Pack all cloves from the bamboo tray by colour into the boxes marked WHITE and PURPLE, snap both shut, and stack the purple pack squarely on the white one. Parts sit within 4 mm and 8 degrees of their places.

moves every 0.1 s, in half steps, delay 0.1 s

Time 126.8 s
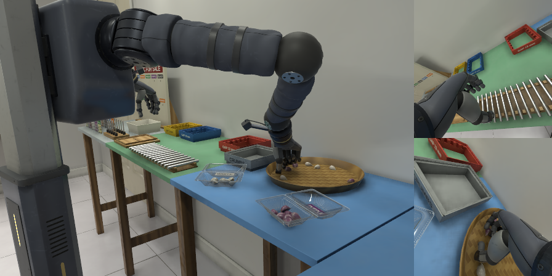C513 R559587499500600500549500587019t516523606i517571608m506544574r490540566l479539559e544498408 L440542571500600500434500425060t515490624i521416625m504416625r488415622l473413609e347490581

R501478503500482500500
R505490504500474500500
R509498504500468500500
R510502507500462500500
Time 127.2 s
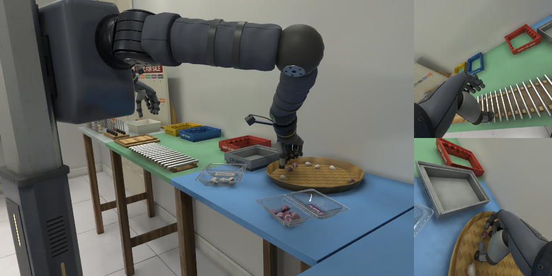C513 R560583499500600500538500593019t516523606i517571608m506544574r490540566l479539559e544495407 L440542571500600500434500425060t515490624i521416625m504416625r488415622l473413609e347490581

R510502507500462500500
R510500507500464500500
R511500505500462500500
R508500506500460500500
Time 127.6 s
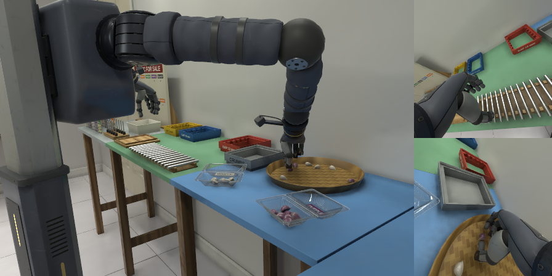C513 R562583500500600500511500599019t516523606i517571608m506544574r490540566l479539559e546492411 L440542571500600500434500425060t515490624i521416625m504416625r488415622l473413609e347490581

R508500506500462500500
R508500506500464500500
R507500505502466501500
R505500504502470501500
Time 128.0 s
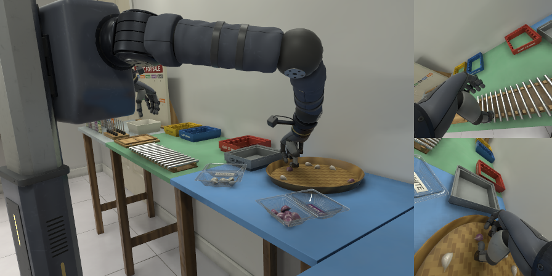C513 R564583502500600500483500599019t516523606i517571608m506544574r490540566l479539559e546497414 L440542571500600500434500425060t515490624i521416625m504416625r488415622l473413609e347490581

R505500502500476500500
R505500502498482499500e503502519
R505500502498486499500
R503500503500490500500
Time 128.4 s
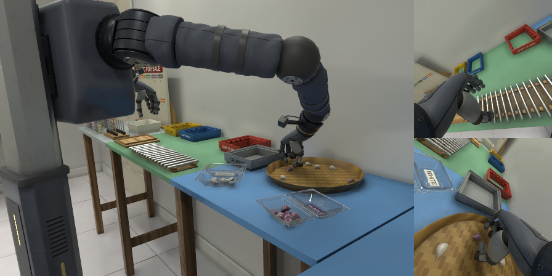C513 R565583502500600500465500594019t516523606i517571608m506544574r490540566l479539559e546500418 L440542571500600500434500425060t515490624i521416625m504416625r488415622l473413609e347490581

R500500500500494500500
hold
hold
R500500500
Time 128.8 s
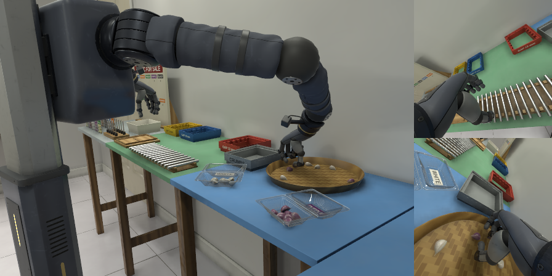C513 R566583503500600500460500592019t516523606i517571608m506544574r490540566l479539559e546500419 L440542571500600500434500425060t515490624i521416625m504416625r488415622l473413609e347490581

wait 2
R496514498t501503500i501496500
R495528496t501505500i501495500
R497528497i501495500
R498520499i500495500
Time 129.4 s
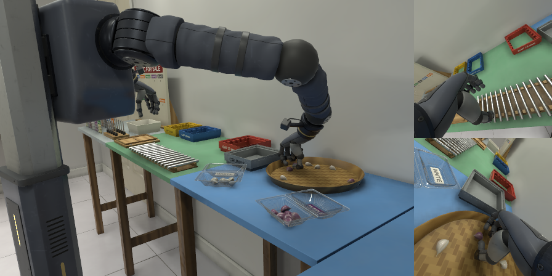C513 R565586502500600500460500592015t517526606i518567608m506544574r490540566l479539559e546501420 L440542571500600500434500425060t515490624i521416625m504416625r488415622l473413609e347490581

R500510500i500495500
Rt500502500i500495500
Rt500503500
Rt500504500i500496500
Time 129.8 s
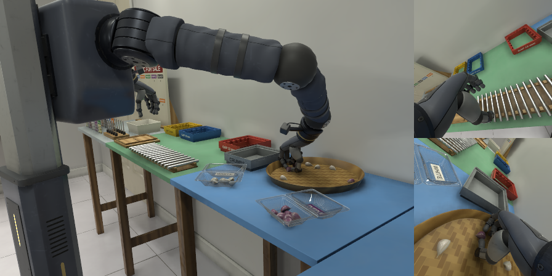C513 R565588503500600500460500592008t517530606i518561607m506543574r490540566l479539559e546503421 L440542571500600500434500425060t515490624i521416625m504416625r488415622l473413609e347490581

Rt500504500i500496501
Ri500496501
Rt500500499i500499500
R502504496t501502498i501498498m500500498r500500497l500500498
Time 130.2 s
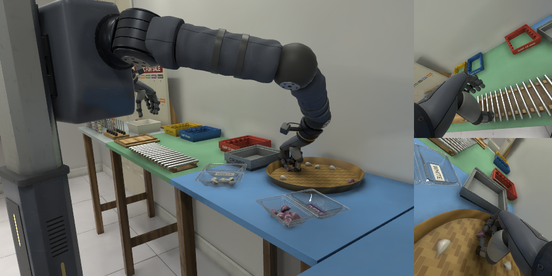C513 R565588503500600500460500592004t517532607i518559608m506543574r490540566l479539559e546503421 L440542571500600500434500425060t515490624i521416625m504416625r488415622l473413609e347490581

R502498496t501503498i501497498m500500497
R502486496t500504499i500496499m500500497r500500497l501500497
R500464496i500496499m500500497r500500497
R496448489i500498500m500500497l501501498e502466475
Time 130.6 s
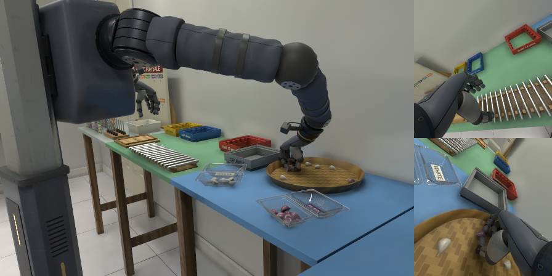C513 R565587502500600500460500592003t518533606i519558607m506544571r490540563l479539557e546502420 L440542571500600500434500425060t515490624i521416625m504416625r488415622l473413609e347490581

R486444463500502500500t500502499m500500497r500500497l500501498
R476450430r500501498
R470466410500504500500
R468480403
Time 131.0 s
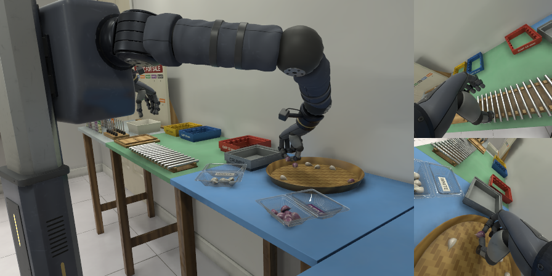C513 R562576494500600500461500592003t518533607i518558608m506544568r490541560l479540554e545495408 L440542571500600500434500425060t515490624i521416625m504416625r488415622l473413609e347490581

R465492400499504502500
R467496400499504502500t500504498i501496498m500500499r500501499
R467500400500504500500t500503498l500500499
R465500400500504500500t500504498m500501499
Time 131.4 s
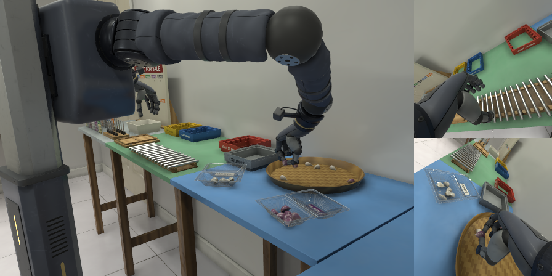C513 R554573469500600500464500593003t518533607i519558607m506544567r490542559l479540554e533487384 L440542571500600500434500425060t515490624i521416625m504416625r488415622l473413609e347490581

R465500400499504502500t500502499i500497500
R467504400499504502500m500500501r500500501l500500501e443474436
R466508402499504502500i500497499
R469512408500504500500
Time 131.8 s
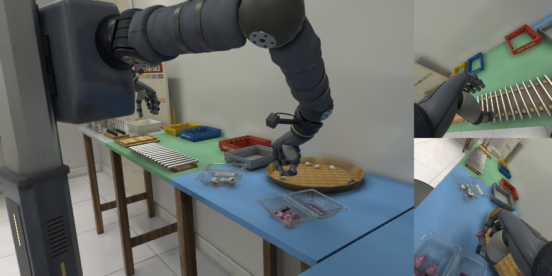C513 R548574450500600500467500594003t518533607i518558608m506544567r490542559l478540554e524482373 L440542571500600500434500425060t515490624i521416625m504416625r488415622l473413609e347490581

R475524423
R483534444499502502500
R491536470
R500532491
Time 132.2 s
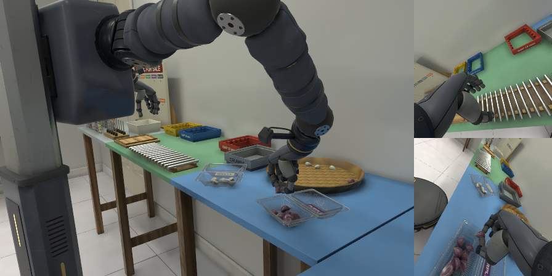C513 R542578433500600500469500595003t518533607i518558608m506544567r490542560l478540554e515479365 L440542571500600500434500425060t515490624i521416625m504416625r488415622l473413609e347490581

R499518502
hold
R500500500
hold
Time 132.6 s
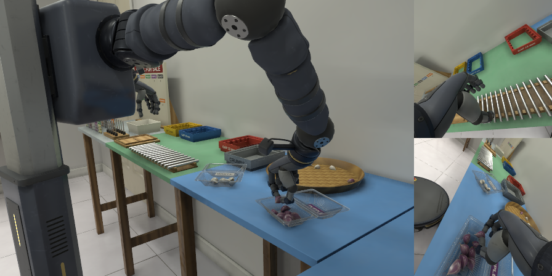C513 R542583432500600500469500595003t518533607i518558608m506544567r490542560l478540554e516480367 L440542571500600500434500425060t515490624i521416625m504416625r488415622l473413609e347490581

Ri501498499
R500498500t500501500i500499500
Rt500499500i500501500
R498496499t500497500i499502500
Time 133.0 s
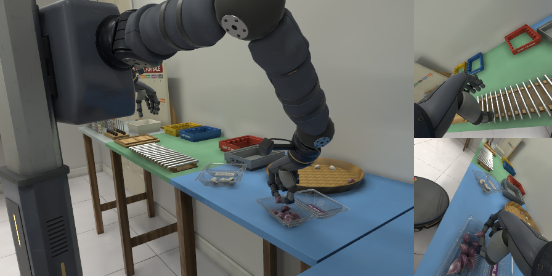C513 R542583432500600500469500595003t518533607i519558608m506544567r490542560l478540554e516480367 L440542571500600500434500425060t515490624i521416625m504416625r488415622l473413609e347490581

R500494500t500496500i499503499
R502480505500502500500t500496500i500504499
R502466514498506499500t499492500i499510500m500500503r500500502l500500502
R507464544496516498500t499494499i499509500m500500505r500498503l501498503
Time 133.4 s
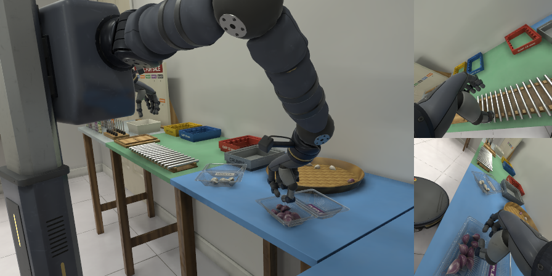C513 R542581432500600500470500595009t518529607i518562608m506544568r490542560l478540554e515479366 L440542571500600500434500425060t515490624i521416625m504416625r488415622l473413609e347490581

R515470576492528499500m500500505r500499504
R521480592492534499500r500499503l501499502
R521490597494536499500m500500502l500500502
R520494598498536499500t500501500r500500502
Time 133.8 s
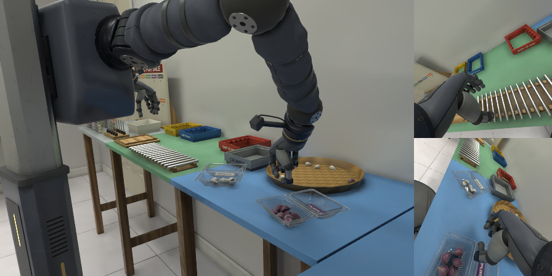C513 R545574446501600495487505599019t517523606i517570608m506544573r490540564l479538558e520479369 L440542571500600500434500425060t515490624i521416625m504416625r488415622l473413609e347490581

R519498600500538500500
R522502599503540499500
R522508599505540498500
R520520594508538497500
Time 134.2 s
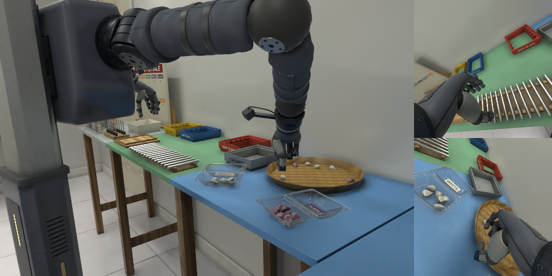C513 R550574471499600495519506598019t517523606i517571608m506544574r490540566l479539559e533488383 L440542571500600500434500425060t515490624i521416625m504416625r488415622l473413609e347490581

R519534585508534497500e539540565
R514548557505522498500
R508554526503512497500
R502548505
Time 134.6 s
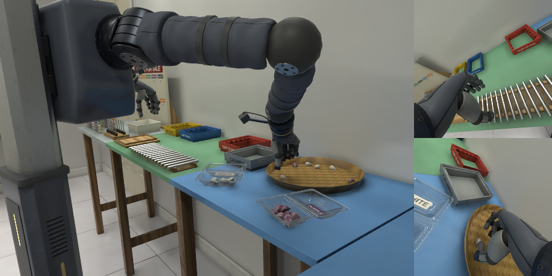C513 R553581486499600499537501593019t517523606i517571608m506544574r490540566l479539559e538495393 L440542571500600500434500425060t515490624i521416625m504416625r488415622l473413609e347490581

R500532500
R503518499
R506506501
R513500501
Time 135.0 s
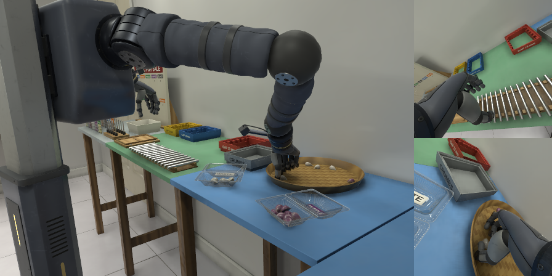C513 R554588487500600500539500592018t517524606i517570607m506544574r490540566l479539559e539499396 L440542571500600500434500425060t515490624i521416625m504416625r488415622l473413609e347490581

R520498504
R518488504
R510476502500502500500
R505474498500508500500
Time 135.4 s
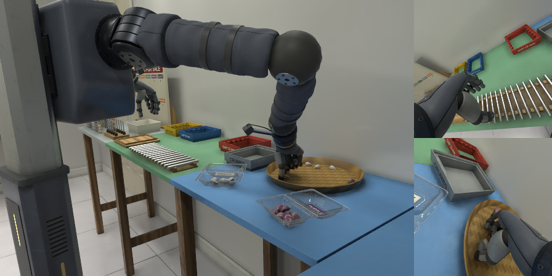C513 R557587488500600500539500592019t517524606i517570607m506544574r490540566l479539559e540498397 L440542571500600500434500425060t515490624i521416625m504416625r488415622l473413609e347490581

R502478496500516500500
R501488494500526500500
R501498494500534500500
R502502495500536500500
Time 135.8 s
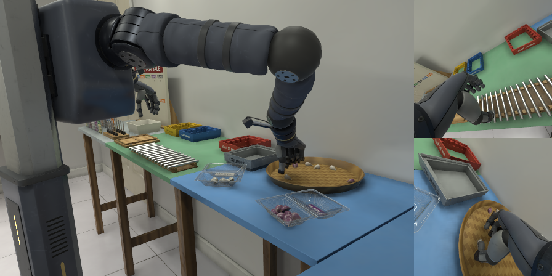C513 R558583487500600500550500587019t517524606i517570607m506544574r490540566l479539559e539497395 L440542571500600500434500425060t515490624i521416625m504416625r488415622l473413609e347490581

R502500495500536500500
R501500492500538500500
R501502492500538500500
R502502495500536500500
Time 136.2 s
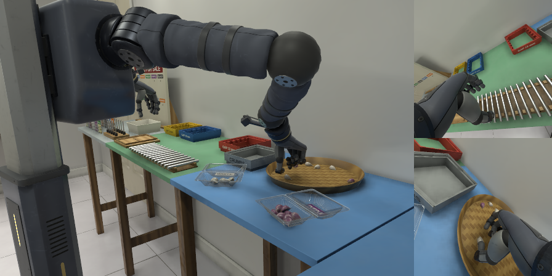C513 R558583486500600500572500569019t517524606i517570607m506544574r490540566l479539559e539500396 L440542571500600500434500425060t515490624i521416625m504416625r488415622l473413609e347490581

R502500495500534500500
R501500494500532500500e505506513
R501500494500528500500
R502500496498522499500
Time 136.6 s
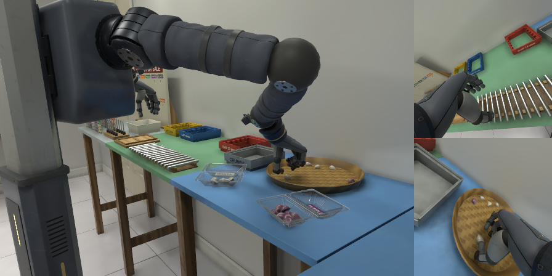C513 R558583484500600500588500548019t517524606i517570607m506544574r490540566l479539559e539502398 L440542571500600500434500425060t515490624i521416625m504416625r488415622l473413609e347490581

R502502496498518499500
R501502498500514500500
R499500497500510500500
hold
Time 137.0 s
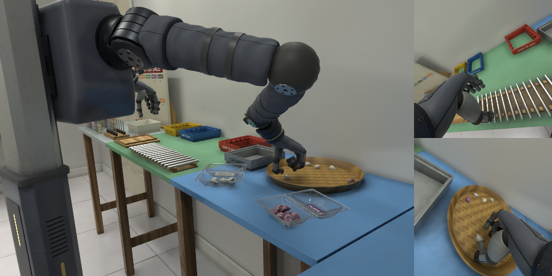C513 R559583484500600500594500534019t517524606i517570607m506544574r490540566l479539559e540503400 L440542571500600500434500425060t515490624i521416625m504416625r488415622l473413609e347490581

R500500500500502500500
hold
hold
R500514500t500503500i500497500
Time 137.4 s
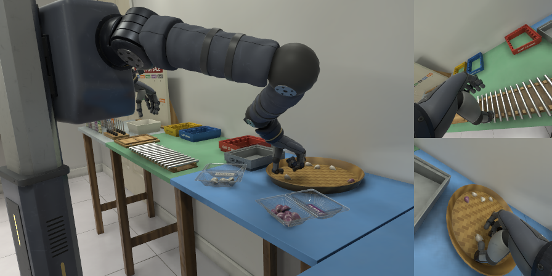C513 R559583484500600500595500532019t517524606i517570607m506544574r490540566l479539559e540504401 L440542571500600500434500425060t515490624i521416625m504416625r488415622l473413609e347490581

R500526500t501505500i501495500
R500526500
R500520500i500495500
Ri500495500
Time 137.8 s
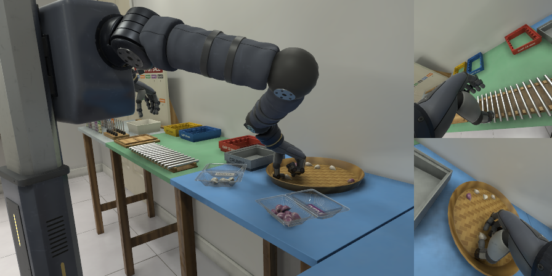C513 R559588484500600500595500532012t517528606i518566607m506544574r490540566l479539559e540506402 L440542571500600500434500425060t515490624i521416625m504416625r488415622l473413609e347490581

Rt500501501i500496501
Rt500503501i500496501
Rt500504500i500496500
Rt500504500i501495500
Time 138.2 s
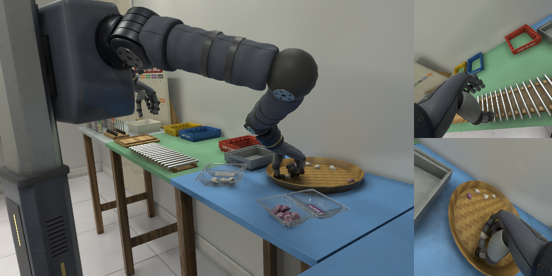C513 R559588484500600500595499532007t517530607i518561608m506544574r490540566l479539559e540506402 L440542571500600500434500425060t515490624i521416625m504416625r488415622l473413609e347490581

Rt500501500i500498500
Rt500501499i500499499
Rt500503498i500497498m500500497r500500497l501501498
R499496497
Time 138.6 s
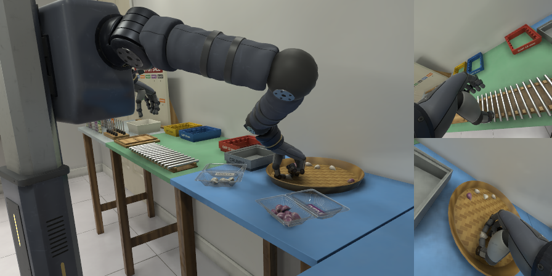C513 R559588484500600500595499532005t517532606i518560607m506544573r490540565l479539559e540506402 L440542571500600500434500425060t515490624i521416625m504416625r488415622l473413609e347490581

R499484497i501496499m500500497r500500497l501500497
R500466500t501503499i501495498m500500497r500500497l500500498
R495452502500496500500
R484446502500484500500t500503499m500500497r500500497l500500498
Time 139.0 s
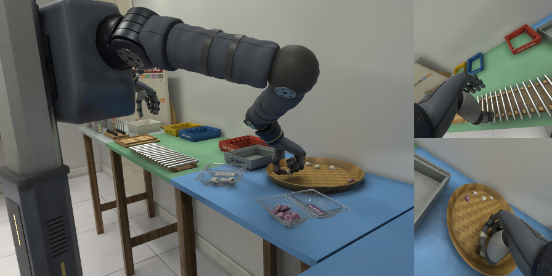C513 R559583484500600500595500532004t518533606i518559608m507544570r490540562l479539556e540505401 L440542571500600500434500425060t515490624i521416625m504416625r488415622l473413609e347490581

R472448499500474500500
R466464498499468502500i501495498m500500497r500500497l501501498
R461480498499464502500
R460490498500464500500m500500497r500501498l500501498
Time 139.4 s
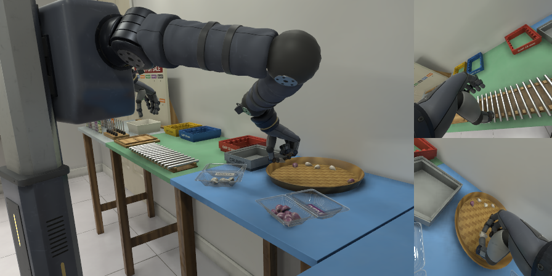C513 R553574483500600500586500551004t518533606i519559608m507544566r490540559l479540553e539499395 L440542571500600500434500425060t515490624i521416625m504416625r488415622l473413609e347490581

R456498496500464500500
R452500494500464500500
R450500494502466501500m500501499r499501499l500501499
R447500492502466501500
